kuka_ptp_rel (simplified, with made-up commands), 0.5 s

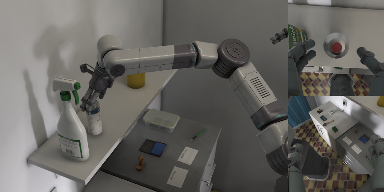R joints 80 41 -32 110 123 -89 74, 430 -69 255, -10 80 -60, 99 12 -1, 126, tips 0 -75 146, 12 74 147, -12 74 147. L joints 121 1 89 85 74 77 -134, 472 726 143, 25 25 -93, 71 -70 0, 81, tips 0 50 146, 12 -48 147, -12 -48 147. Torso joints 433. Camera -444 863 753, 79 -28 -54, -34 -94 -1

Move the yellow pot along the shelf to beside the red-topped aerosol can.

R: PTP_REL {A1 -0.10, A2 -0.11, A3 -0.14, A4 -0.18, A5 -0.15, A6 0.00, A7 -0.18}
L: PTP_REL {A1 3.11, A2 -5.58, A3 -1.24, A4 -1.13, A5 -3.16, A6 4.50, A7 1.98}
L: GRIP(125.5)
L: SET_thumb({thumb_x 0.0, thumb_y 16.3, thumb_z 0.6})
L: SET_index({index_x 0.0, index_y -15.4, index_z 0.4})
L: SET_middle({middle_x 0.0, middle_y -15.9, middle_z -0.5})
SET_torso({t1 0.9})
